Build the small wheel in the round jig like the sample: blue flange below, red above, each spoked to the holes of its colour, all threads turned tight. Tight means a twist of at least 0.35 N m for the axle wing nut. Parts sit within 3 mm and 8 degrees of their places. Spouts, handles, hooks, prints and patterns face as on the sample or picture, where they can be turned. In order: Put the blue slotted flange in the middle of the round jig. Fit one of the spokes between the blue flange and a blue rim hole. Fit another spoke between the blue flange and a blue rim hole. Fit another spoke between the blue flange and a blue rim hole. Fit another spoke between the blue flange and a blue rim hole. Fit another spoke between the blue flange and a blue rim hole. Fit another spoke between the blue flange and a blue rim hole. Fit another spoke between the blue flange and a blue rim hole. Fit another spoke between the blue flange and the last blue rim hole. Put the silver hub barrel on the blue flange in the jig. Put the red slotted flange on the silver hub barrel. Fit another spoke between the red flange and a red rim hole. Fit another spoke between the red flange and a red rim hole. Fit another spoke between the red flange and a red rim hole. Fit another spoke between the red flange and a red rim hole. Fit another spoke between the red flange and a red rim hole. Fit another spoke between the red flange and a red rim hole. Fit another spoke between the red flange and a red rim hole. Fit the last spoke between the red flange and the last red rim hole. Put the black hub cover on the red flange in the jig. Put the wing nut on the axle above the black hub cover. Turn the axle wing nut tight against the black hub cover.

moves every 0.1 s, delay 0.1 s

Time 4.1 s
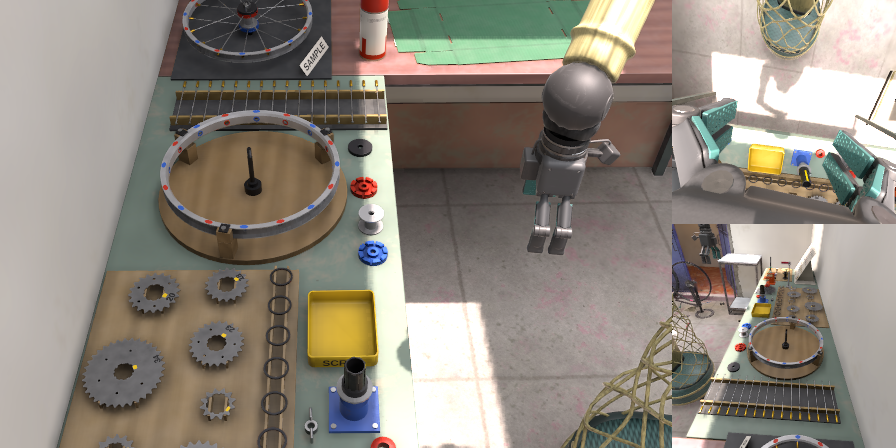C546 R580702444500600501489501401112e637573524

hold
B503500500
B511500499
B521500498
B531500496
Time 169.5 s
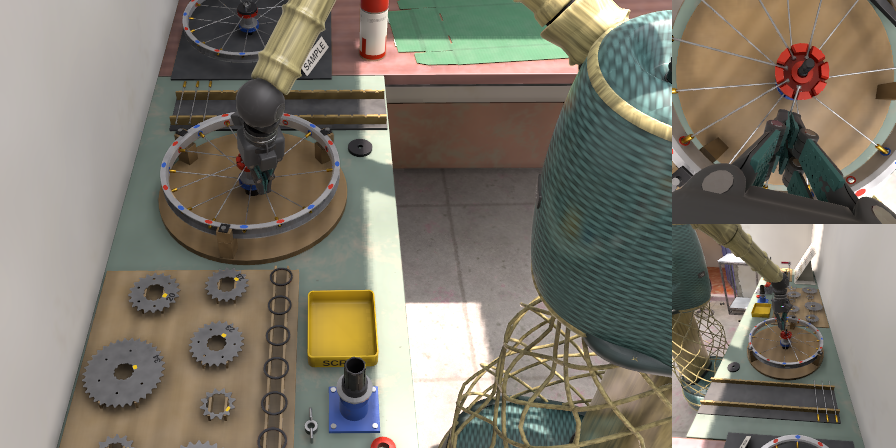C546 R463758527492598519592500540001e531624585

R500504499497500499500
R500502499
hold
hold
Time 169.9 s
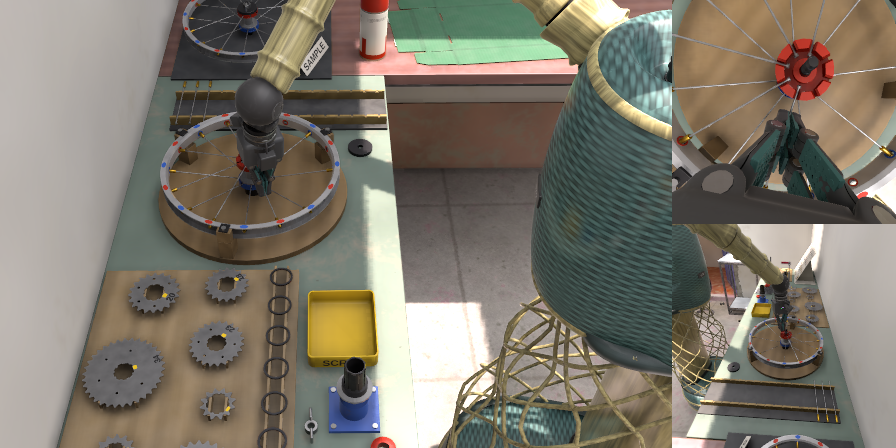C546 R463759527493599516592500540001e531626587

hold
R500500500500500500511
hold
hold
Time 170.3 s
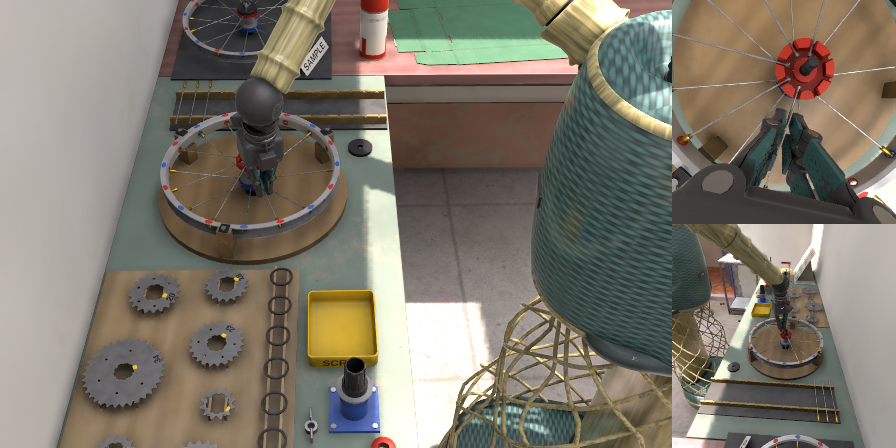C546 R463759527493599516592500540017e531626587

hold
hold
hold
R500496499
R500490499
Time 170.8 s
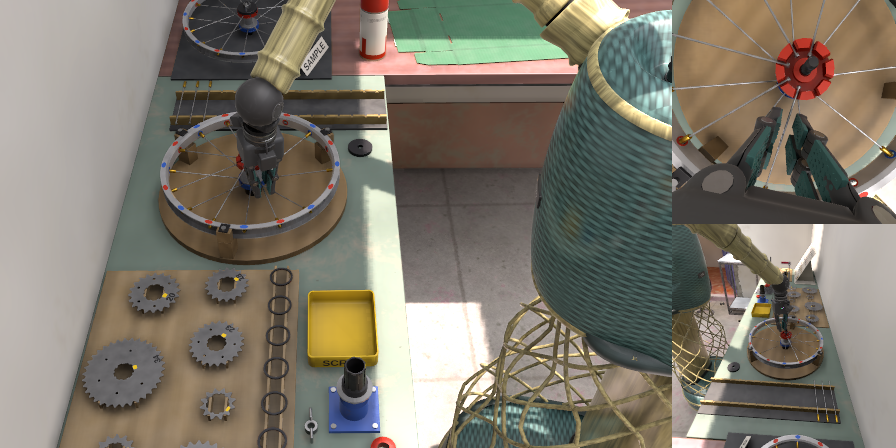C546 R463758527493599516592500540017e531626587

R500479501500502500500e508492504
R499470503500504499500e512489506
R496465509500511499500e514486506
R493467515499518500500e514487506
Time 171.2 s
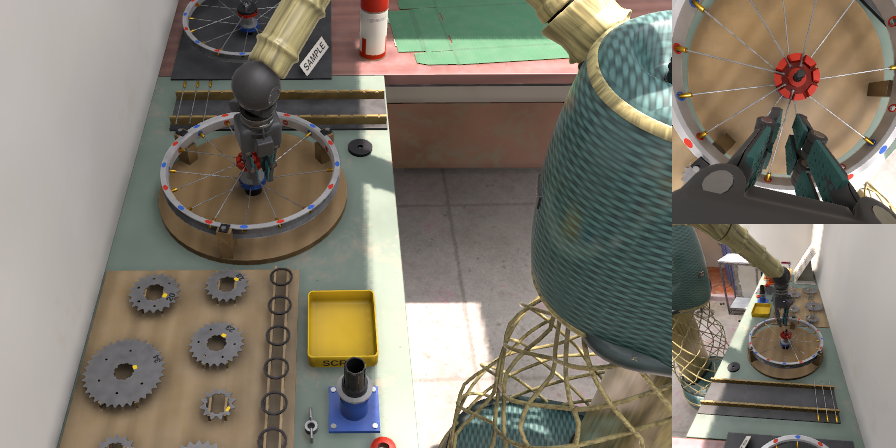C546 R462746529495599516595500532017e536621589

R488476522499527500500e510492506
R486487529498535499500e505498505
R484498533498539499500e501503505
R483505533498540500500e498507504
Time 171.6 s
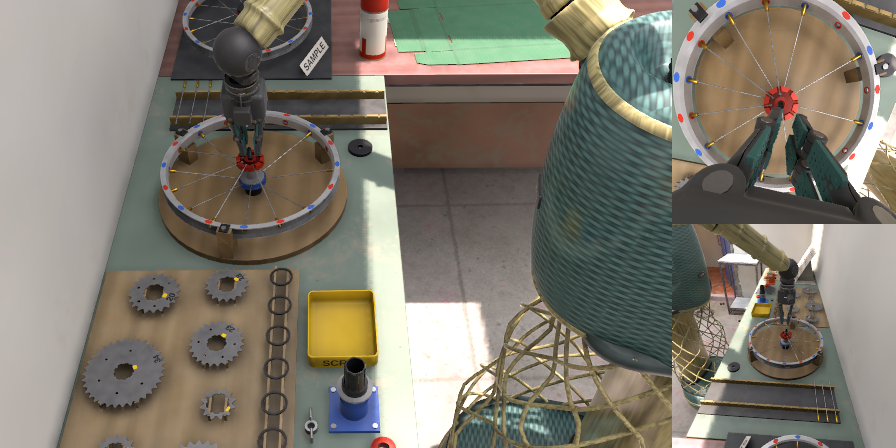C546 R456740540503599514599499483017e539619592

R483509533499541500500e497509504
R484509533499541501500e497509504
R483509534499541501500e498508505
R483509534499541502500e498508504
